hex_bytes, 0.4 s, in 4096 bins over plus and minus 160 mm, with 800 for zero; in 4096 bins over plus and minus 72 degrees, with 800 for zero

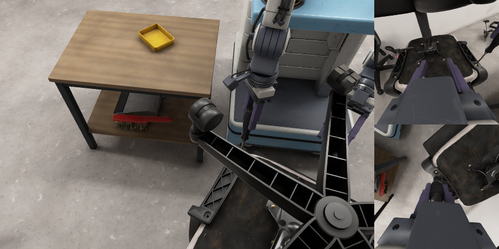R 160 631 466, -4 99 -12, 29 -11 -95, 27. L 369 637 410, -55 41 -72, -79 0 61, 50. Camera 1288, -1 81 59, 100 1 0

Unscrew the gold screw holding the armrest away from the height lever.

7F18087897FF7F358BFF98008008008008008005FF
